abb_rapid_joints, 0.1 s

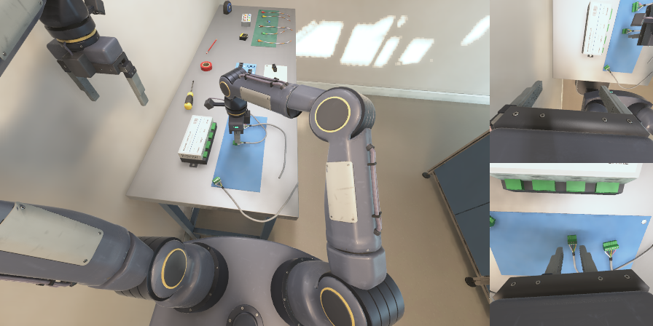R joints -25 63 19 60 -35 74 -46, 526 101 902, 0 0 -100, 99 12 0, 31. L joints 2 1 0 77 -20 101 -5, 375 346 1173, 0 0 -100, 0 -100 0, 110. Torso joints 471. Camera 42 11 1472, 54 7 -84, 13 -99 0
T_ROB_R: MoveAbsJ [-25.3,63.2,19.3,60.3,-34.8,74.3,-46.0], vmax, fine, tool0;
T_ROB_R: g_MoveTo 31.1;
T_ROB_L: MoveAbsJ [1.6,1.2,0.5,77.0,-20.4,100.7,-5.2], vmax, fine, tool0;
T_ROB_L: g_MoveTo 110.0;
Set_torso [471.3];

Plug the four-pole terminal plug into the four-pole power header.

T_ROB_R: MoveAbsJ [-25.1,63.4,19.1,60.9,-35.0,73.4,-45.7], vmax, fine, tool0;
